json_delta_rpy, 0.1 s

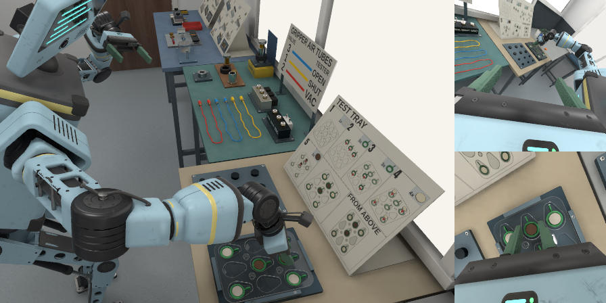R 572 -605 34, 38 -18 -91, -42 -91 0, 33. L 396 112 297, 30 -89 -35, -84 -42 35, 110. Base. Camera 238 -961 735, 33 70 -63, 91 -42 0

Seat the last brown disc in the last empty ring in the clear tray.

{"right": {"position": {"x": -8.5, "y": 2.0, "z": 17.0}, "rotation": {"roll": 0.0, "pitch": 0.0, "yaw": -0.2}}}
